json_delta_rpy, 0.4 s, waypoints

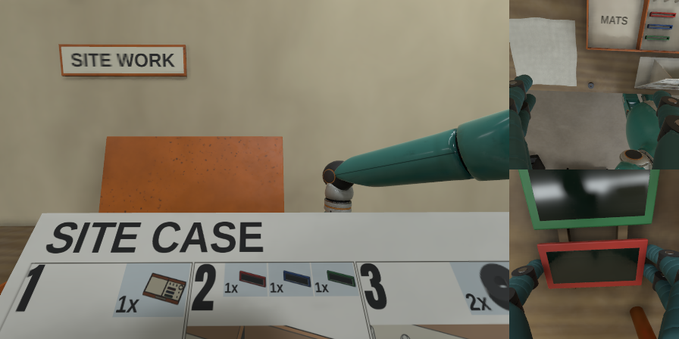R 607 -198 21, 0 1 -100, -1 100 1, 108, tips 0 -64 146, 12 62 147, -12 61 147. L 384 414 553, 3 0 -100, 0 -100 0, 126, tips 0 75 145, 12 -74 147, -12 -74 147. Base. Head 0 5. Camera 200 0 306, 100 0 -9, 0 -100 0

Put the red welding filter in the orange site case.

{"right": {"position": {"x": 0.0, "y": 0.0, "z": 4.0}, "rotation": {"roll": -0.1, "pitch": -0.2, "yaw": -0.5}, "grip": 0.72, "thumb": {"thumb_x": 0.0, "thumb_y": 12.0, "thumb_z": 1.5}, "index": {"index_x": 0.0, "index_y": -9.7, "index_z": 1.2}, "middle": {"middle_x": 0.0, "middle_y": -9.5, "middle_z": 1.3}}, "left": {"position": {"x": 0.1, "y": -0.1, "z": 0.1}}, "base": {"forward": -0.5, "left": 0.5, "turn_left": 0.0}, "head": {"pan": 0.0, "tilt": 0.1}}
